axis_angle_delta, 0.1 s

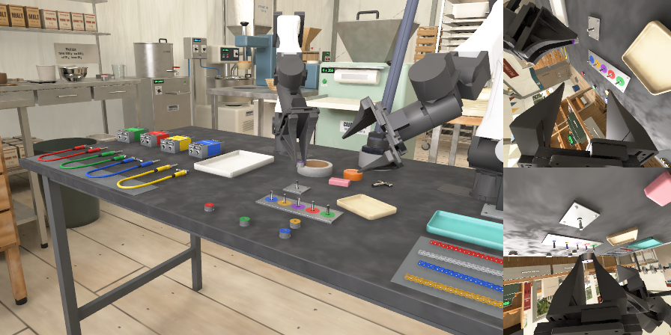R 336 -36 75, 41 59 -69, -82 58 1, 19. L 351 111 124, 39 -77 -51, 16 60 -78, 75. Camera 1031 463 308, -70 -66 -28, -69 73 1

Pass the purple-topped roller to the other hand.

right position: 0.4 0.5 0.8; rotation: 0.35 -0.23 0.91 5.3; gripper: 0.9
left position: 1.0 -3.2 -0.7; rotation: -0.75 0.46 -0.48 13.3
